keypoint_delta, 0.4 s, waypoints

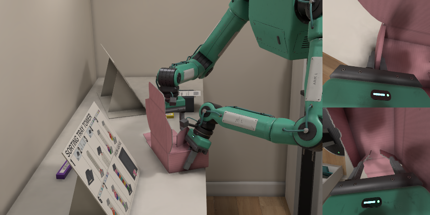R 13 730 1797, 1 100 0, -95 1 -30, 80. L 62 790 1598, -46 88 -14, -29 0 96, 9. Base. Camera 812, -1 34 94, 100 3 0

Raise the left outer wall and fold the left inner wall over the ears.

R500507501506499502497500500 L505518502496498495493498504 B500500500
